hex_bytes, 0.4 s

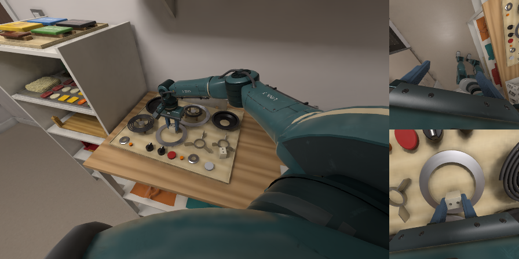R -106 521 527, -1 100 0, -94 -1 35, 33. L -413 71 0, 0 100 0, 83 0 56, 110. Base. Head -34 46. Camera 564, 0 72 70, 100 0 0

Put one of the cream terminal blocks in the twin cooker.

80380454F800800800C95800800800800800800000800800800800800
